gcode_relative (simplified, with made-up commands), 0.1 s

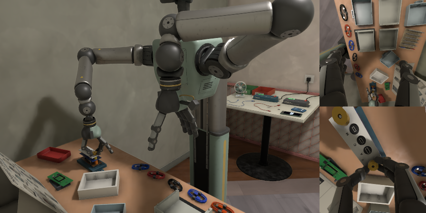R 467 -223 95, -1 -1 -100, -95 30 0, 16, tips 0 -16 144, 23 13 145, 0 18 147, -23 81 144. L 414 323 348, 1 1 -100, 100 0 1, 126, tips 0 76 145, 23 -74 147, 0 -74 147, -23 -74 147. Base. Camera 812 806 645, -57 -77 -30, -79 61 -5

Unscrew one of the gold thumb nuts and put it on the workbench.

T1 G91 G1 X-1.1 Y0.3 Z0.1 A0.5 B0.3 C12.7 S1.1
